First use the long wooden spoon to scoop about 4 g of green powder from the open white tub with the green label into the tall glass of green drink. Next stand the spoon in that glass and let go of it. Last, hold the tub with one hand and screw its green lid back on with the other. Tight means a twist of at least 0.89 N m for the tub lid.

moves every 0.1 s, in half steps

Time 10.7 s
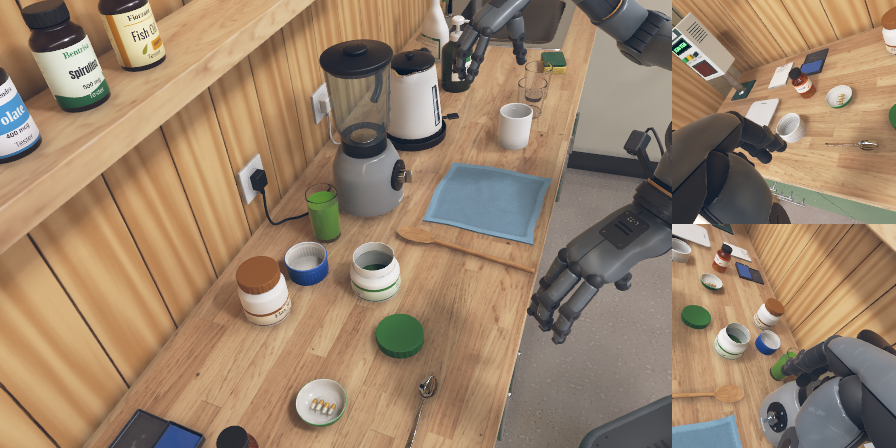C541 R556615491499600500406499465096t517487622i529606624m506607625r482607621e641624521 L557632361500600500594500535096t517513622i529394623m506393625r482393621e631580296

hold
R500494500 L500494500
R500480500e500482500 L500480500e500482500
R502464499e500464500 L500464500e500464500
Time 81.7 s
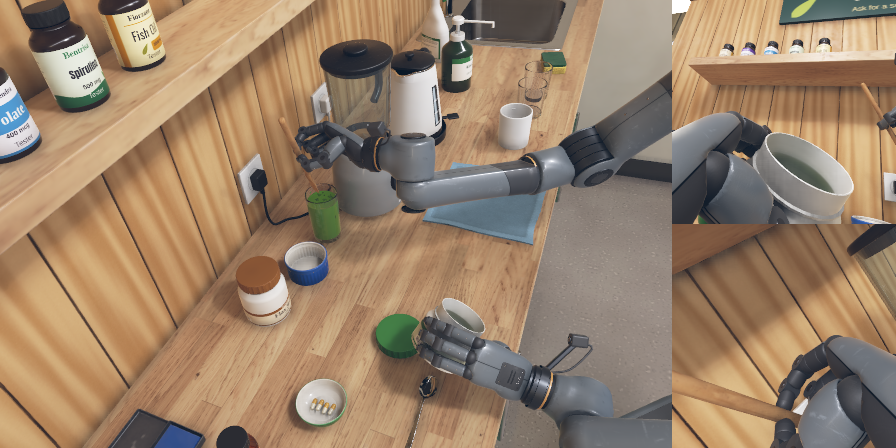C541 R461635460405526481477485596000t517534607i525554609m506545563r486542556e595651460 L520678386437525573563572530087t517511622i528408626m506407626r483409621e634648322

hold
hold
hold
R498500505497504499500e494494502
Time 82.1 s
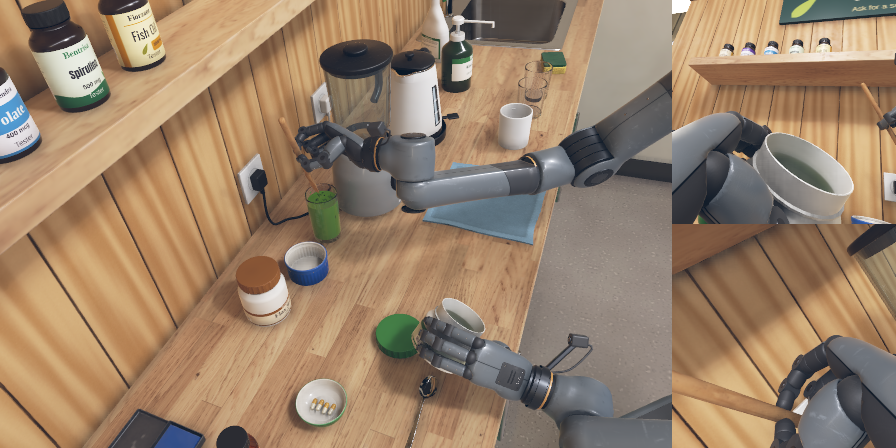C541 R461635460405526481477485596000t517534607i525554609m506545563r486542556e595651460 L520678386437525573563572530087t517511622i528408626m506407626r483409621e634648322

R493500509493510498500
R487498518486518497500
R484500525479524495500
R484502530476526494500
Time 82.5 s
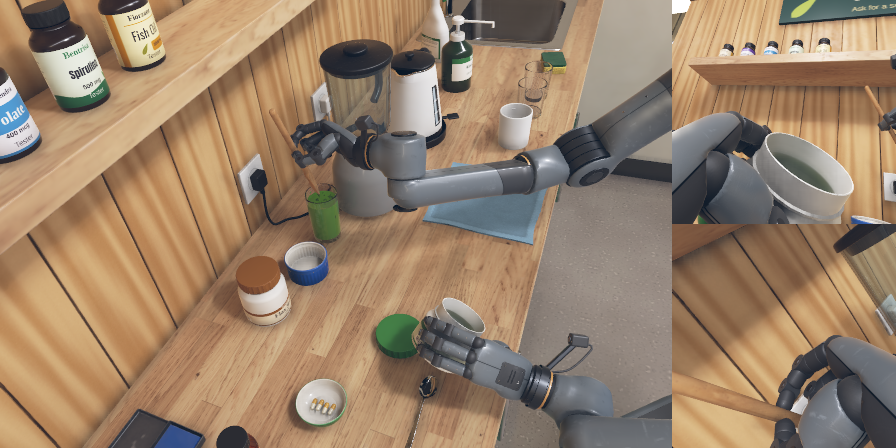C541 R458635464404526490489496599000t517534607i525554609m506545563r486542556e591648456 L520678386437525573563572530087t517511622i528408626m506407626r483409621e634648322

R484506532476528494500
R487508533478528493500
R491512531480524493500
R497524525485518495500
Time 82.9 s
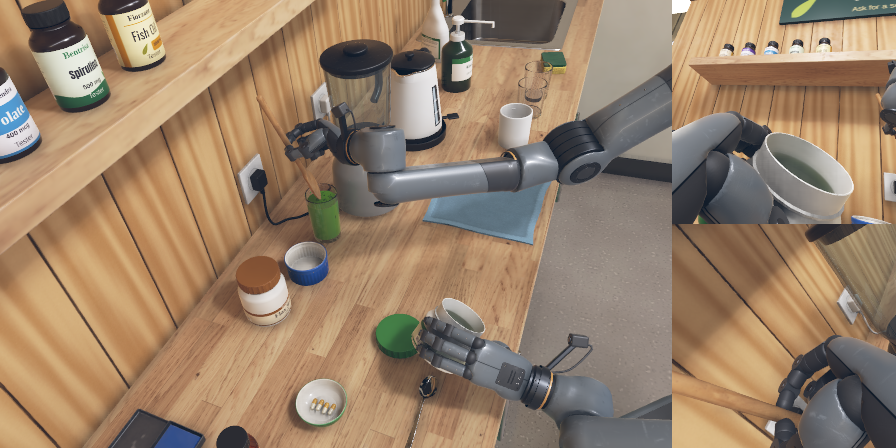C541 R455638472405531504508513599000t517534607i525554609m506545563r486542556e584641450 L520678386437525573563572530087t517511622i528408626m506407626r483409621e634648322

R502536516493510498500
R506546510497504499500
R507548506
R506548504
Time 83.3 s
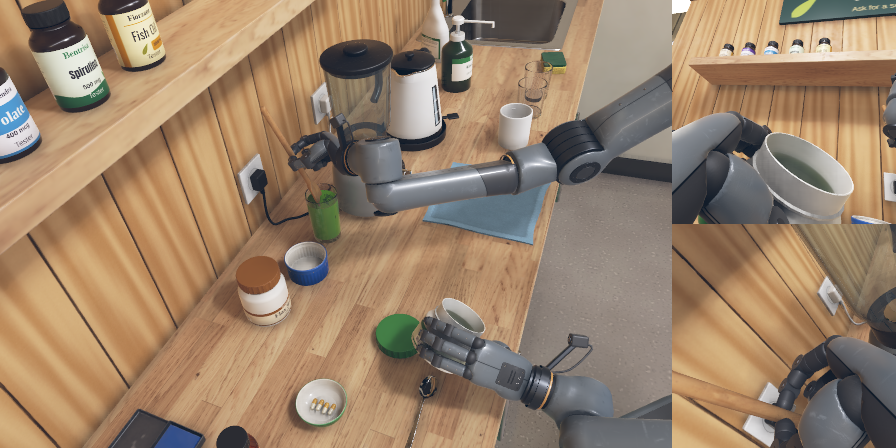C541 R456646474406532508513516598000t517534607i525554609m506545563r486542556e584641450 L520678386437525573563572530087t517511622i528408626m506407626r483409621e634648322

R505548502500500500500
R505542502
R504538500
R503530501
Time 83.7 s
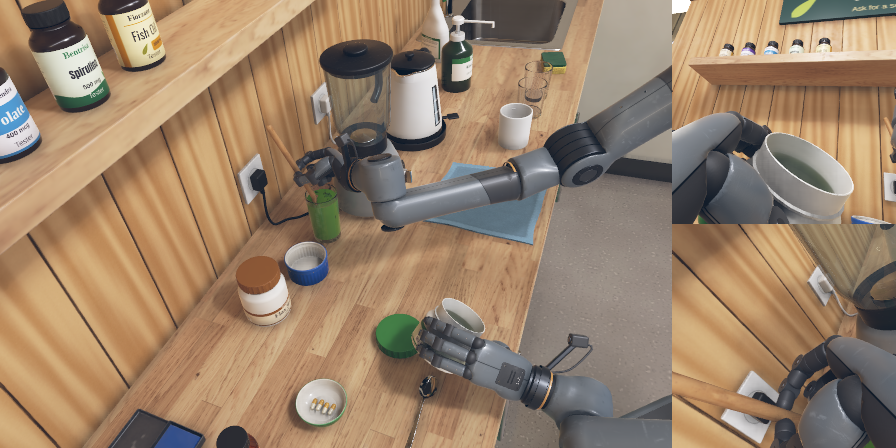C541 R457656475406532508513516598000t517534607i525554609m506545563r486542556e586643451 L520678386437525573563572530087t517511622i528408626m506407626r483409621e634648322

R503522503
R503512503
R503508501
hold
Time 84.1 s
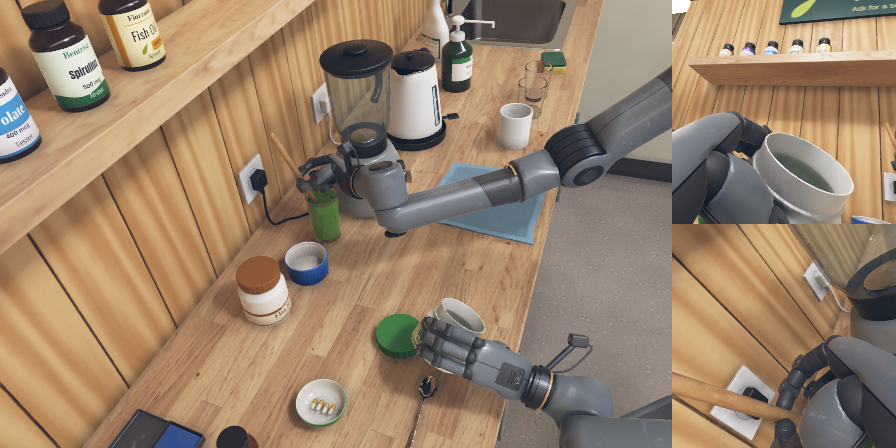C541 R457660475406532508513516598000t517534607i525554609m506545563r486542556e586643451 L520678386437525573563572530087t517511622i528408626m506407626r483409621e634648322

hold
hold
R500500500
hold
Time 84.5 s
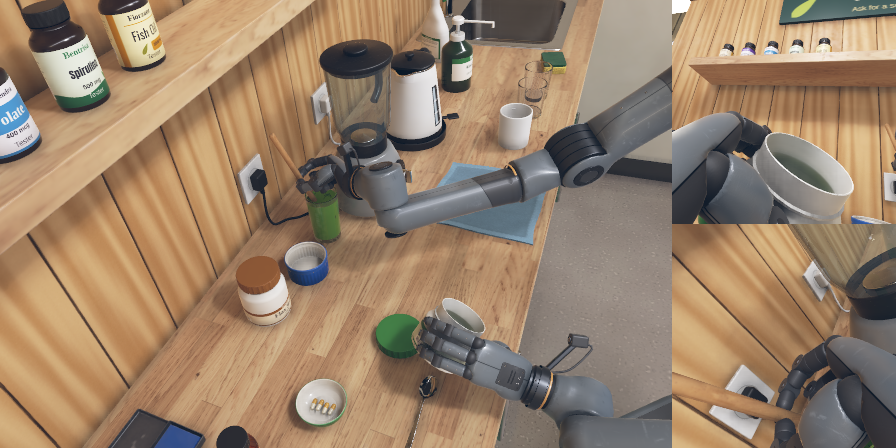C541 R457660475406532508513516598000t517534607i525554609m506545563r486542556e586643451 L520678386437525573563572530087t517511622i528408626m506407626r483409621e634648322

Rt503510496i499489493
Rt501502499i500497498
Rt500499500i500501500
Rt500499500i500501500
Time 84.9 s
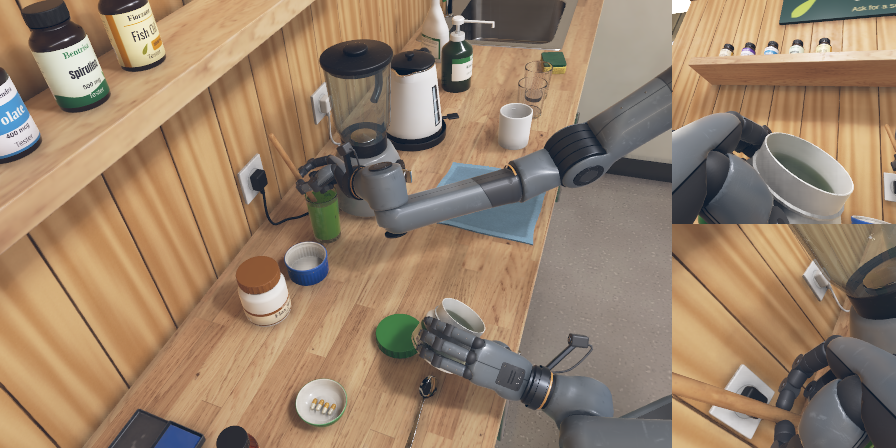C541 R457660475406532508513516598001t517532607i525555609m506545563r486542556e586643451 L520678386437525573563572530087t517511622i528408626m506407626r483409621e634648322

Rt500499500i500502500
Rt500498499i500502499
Rt501493501i501509499m500499503r500499502
Rt501488500i501514500m500499507r500499505
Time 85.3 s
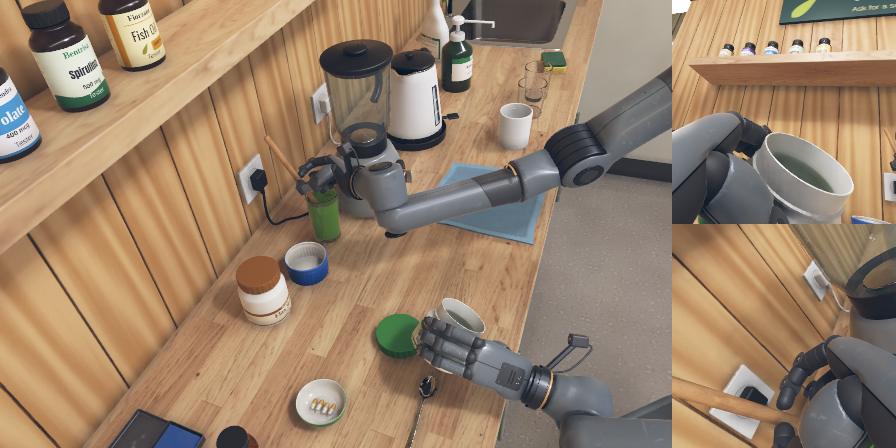C541 R457660475406532508513516598006t517529607i525559608m506545564r487542557e586643451 L520678386437525573563572530087t517511622i528408626m506407626r483409621e634648322

Rt500492500i501511500m500498507r500499505
Rt500498500m500500507r500499506
R504498499t500502500i500501500m500500505r500499505
R510496498m500501504r500499504
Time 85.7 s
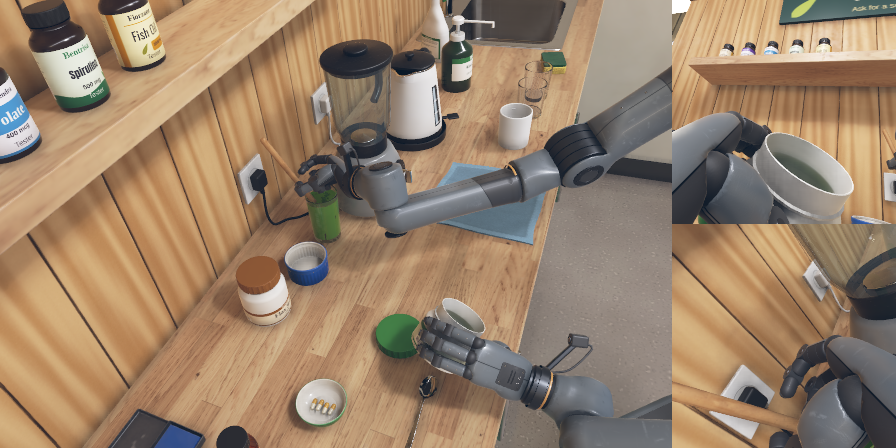C541 R457660475406532508513516598017t517523608i526569608m506543572r487540564e586644451 L520678386437525573563572530087t517511622i528408626m506407626r483409621e634648322

R520494497t500496500i501505501
R535488491t500490503i501510503r500500501
R547482482t500487507i501512507r500500501
R557478470i501510507
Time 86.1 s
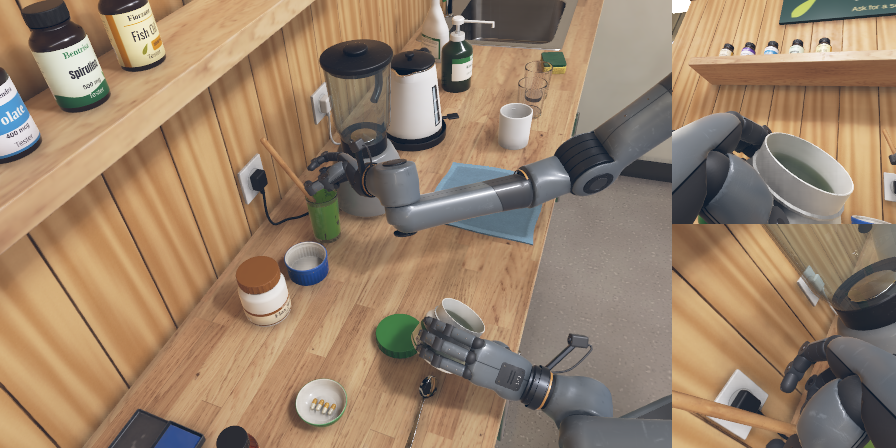C541 R463658474406532508513516598027t517517609i527576611m506544574r487540566e592650452 L520678386437525573563572530087t517511622i528408626m506407626r483409621e634648322

R557478463
R545482468t500497502
R528488479
R513494489
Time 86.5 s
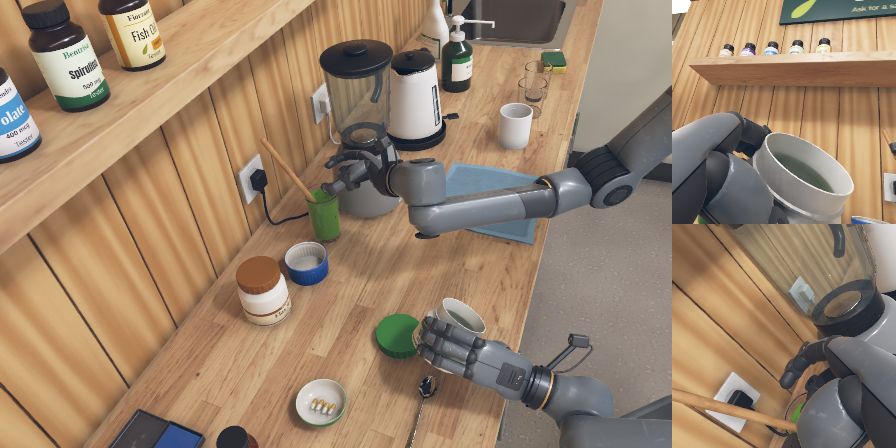C541 R474654467406532508513516598039t517508615i527584617m506544575r487540567e600656450 L520678386437525573563572530087t517511622i528408626m506407626r483409621e634648322

hold
hold
hold
hold
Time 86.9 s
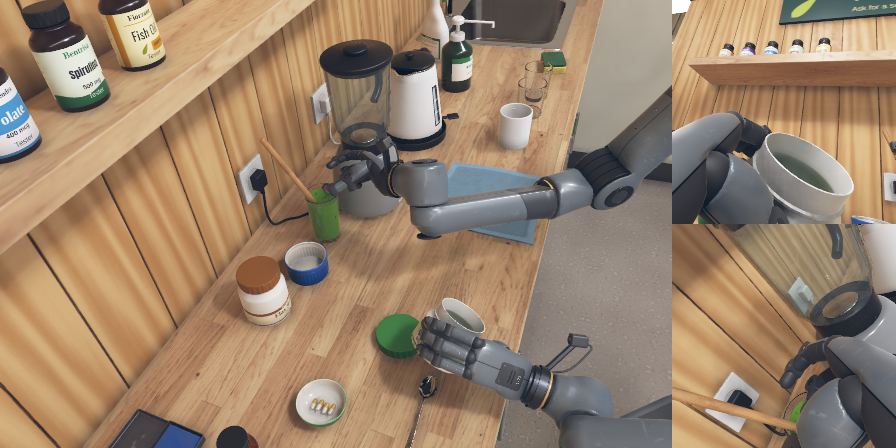C541 R474654466406532508514516598039t517508616i527584617m506544575r487540567e600656450 L520678386437525573563572530087t517511622i528408626m506407626r483409621e634648322

hold
R499498498
hold
hold
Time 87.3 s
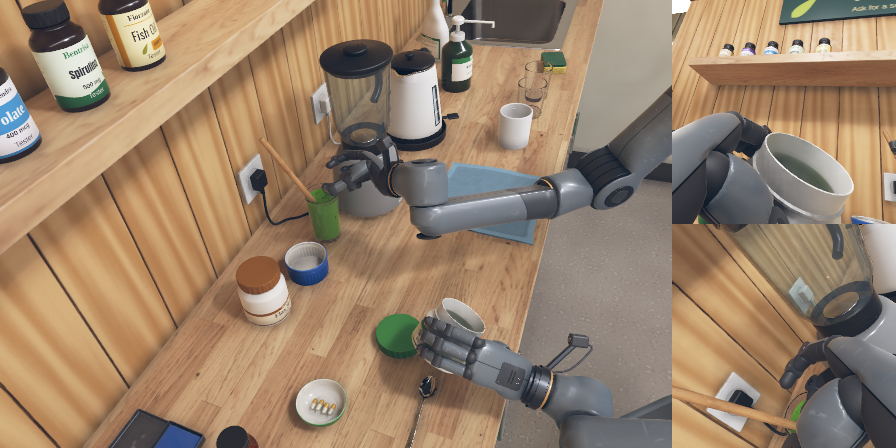C541 R474653466406532508514516598039t517508616i527584617m506544575r487540567e600656450 L520678386437525573563572530087t517511622i528408626m506407626r483409621e634648322

hold
hold
hold
hold
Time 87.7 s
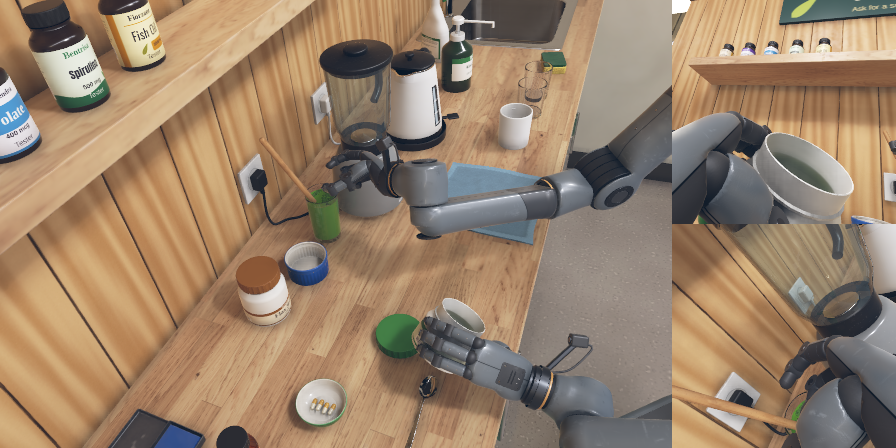C541 R474654466406532508514516598039t517508616i527584617m506544575r487540567e600656450 L520678386437525573563572530087t517511622i528408626m506407626r483409621e634648322

hold
Ri500501501m500500501
Rt500496504i500506505m500501512
Rt500488507i501514507m500515534
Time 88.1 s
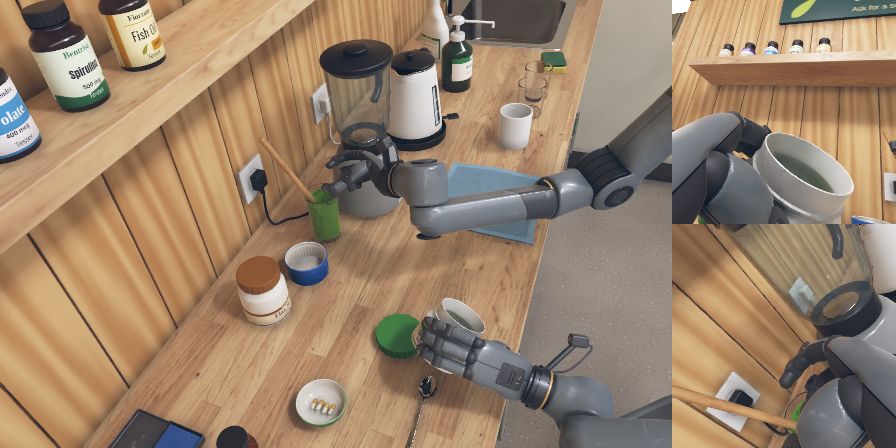C541 R474654466406532508514516598041t517507616i527586619m506544578r487540567e600656450 L520678386437525573563572530087t517511622i528408626m506407626r483409621e634648322

Rt500483506i501517505m500537545
Rt500485503i501514502m500557536
Rm500544516
Rt500496499i500503500m500526502
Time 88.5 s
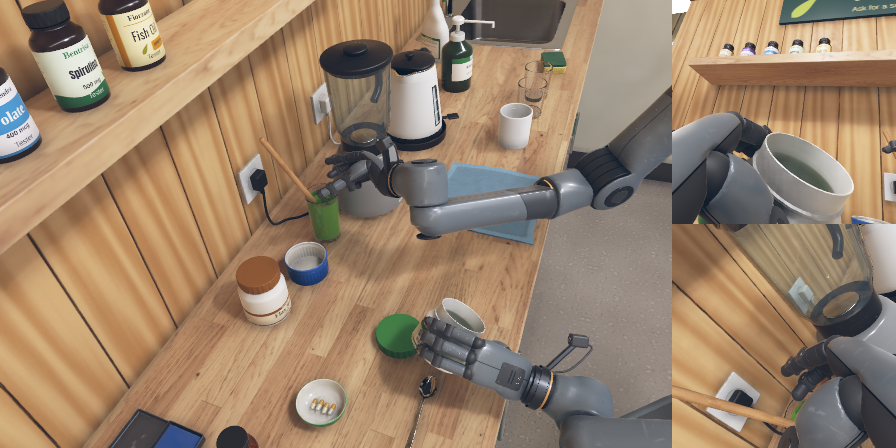C541 R474654466406532508514516598095t517489622i529605624m506595625r487540567e600656450 L520678386437525573563572530087t517511622i528408626m506407626r483409621e634648322

Rm500512499
hold
Rt500499500
hold
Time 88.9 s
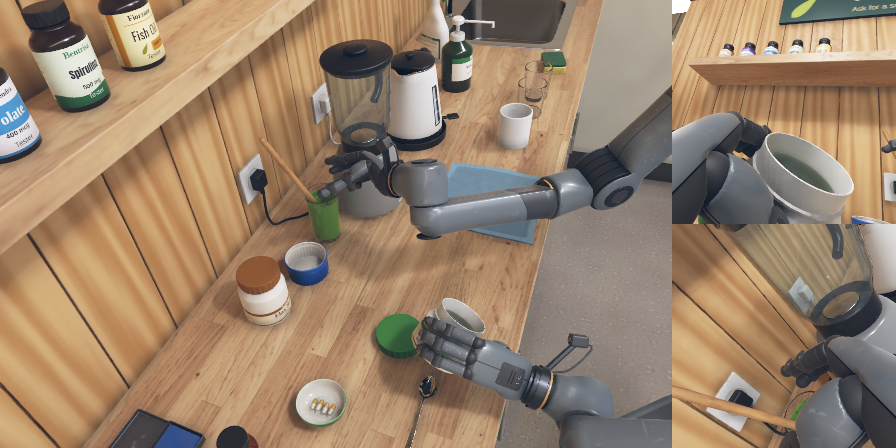C541 R474654466406532508514516598096t517488622i529605624m506606625r487540567e600656450 L520678386437525573563572530087t517511622i528408626m506407626r483409621e634648322

hold
R502498499
R504498494502496499500 L503500503501500497500
R506498489506492498500 L507500508503500492500
